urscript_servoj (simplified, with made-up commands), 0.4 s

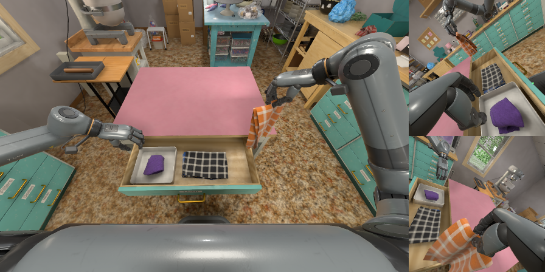R joints 17 56 8 128 84 -89 -8, 492 -244 375, 4 5 -100, 62 78 6, 0, tips 18 45 121, 25 59 125, 6 58 124, -13 51 121. L joints 5 98 -35 106 -36 49 85, 420 297 205, 2 -13 -99, -24 96 -13, 36, tips 17 -21 124, 26 -73 124, 6 -73 124, -15 -73 121. Torso joints 636. Base. Head 0 54. Camera 123 0 697, 58 0 -81, 0 -100 0
right: servoj([0.3031, 0.9789, 0.1414, 2.2399, 1.4681, -1.5584, -0.1312])
right: rq_move(255)
right: set_thumb([0.018, 0.045, 0.121])
right: set_index([0.025, 0.059, 0.125])
right: set_middle([0.006, 0.058, 0.124])
right: set_ring([-0.013, 0.051, 0.121])
left: servoj([0.0848, 1.7046, -0.6161, 1.8443, -0.6215, 0.8599, 1.4791])
left: rq_move(160)
left: set_thumb([0.017, -0.021, 0.124])
left: set_index([0.026, -0.073, 0.124])
left: set_middle([0.006, -0.073, 0.124])
left: set_ring([-0.015, -0.073, 0.121])
set_torso([0.636])
set_base([0.000, 0.000, 0.0000])
set_head([-0.0008, 0.9485])

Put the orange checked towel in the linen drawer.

right: servoj([0.3302, 0.9606, 0.1321, 2.2344, 1.5611, -1.5891, -0.2363])
right: set_thumb([0.021, 0.070, 0.108])
right: set_index([0.023, 0.037, 0.115])
right: set_middle([0.006, 0.048, 0.120])
left: servoj([-0.0092, 1.7667, -0.5767, 1.8031, -0.4974, 0.8759, 1.3679])
left: rq_move(159)
left: set_index([0.025, -0.073, 0.124])
set_head([-0.0009, 0.9456])
